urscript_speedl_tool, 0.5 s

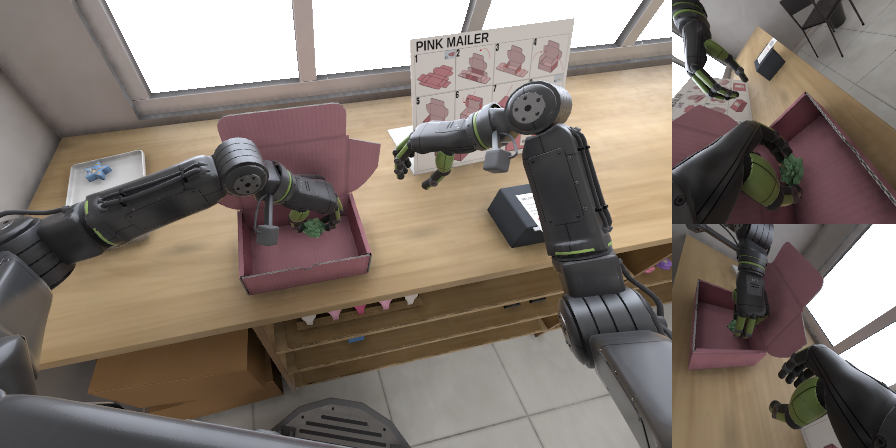R 149 425 429, -12 99 7, -87 -14 48, 34, tips 15 23 124, 21 72 125, 4 71 125, -12 71 122, -28 74 109. L -38 505 379, -4 98 18, -97 0 -24, 40, tips 15 -11 124, 24 -67 126, 6 -65 125, -10 -43 56, -22 -41 51. Base. Head 8 53. Camera 1371, 0 80 60, 100 0 0

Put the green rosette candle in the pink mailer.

speedl(in_tool([0.000, 0.000, 0.000, 0.00, 0.00, 0.00]), a=5) # right
rq_move(165) # right
set_thumb([0.000, 0.000, 0.000]) # right
set_index([0.000, 0.000, 0.000]) # right
set_middle([0.000, 0.000, 0.000]) # right
set_ring([0.000, 0.000, 0.000]) # right
set_little([0.000, 0.000, 0.000]) # right
speedl(in_tool([0.000, -0.002, 0.083, 0.00, -0.06, 0.00]), a=5) # left
rq_move(189) # left
set_thumb([0.003, 0.002, 0.000]) # left
set_index([0.000, 0.000, 0.000]) # left
set_middle([0.000, 0.000, 0.000]) # left
set_ring([0.000, 0.000, 0.000]) # left
set_little([0.000, 0.000, 0.000]) # left
set_base([0.000, 0.000, 0.000])
set_head([0.00, 0.00])
